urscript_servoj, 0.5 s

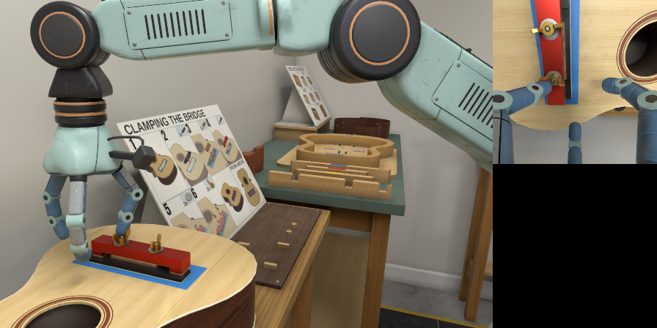R joints -24 42 45 -4 83 -36, 581 248 133, 0 0 -100, 50 86 0, 73, tips 0 -41 146, 40 23 146, -40 23 146. Torso joints 154. Base. Camera 225 628 354, 33 -91 -24, -94 -35 2
servoj([-0.4114, 0.7269, 0.7862, -0.0781, 1.4478, -0.6285])
rq_move(125)
set_thumb([0.000, -0.041, 0.146])
set_index([0.040, 0.023, 0.146])
set_middle([-0.040, 0.023, 0.146])
set_torso([0.154])
set_base([0.000, 0.000, 0.0000])

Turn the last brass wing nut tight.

servoj([-0.3910, 0.5914, 1.0373, -0.0769, 1.3335, -0.6417])
rq_move(117)
set_thumb([0.000, -0.048, 0.147])
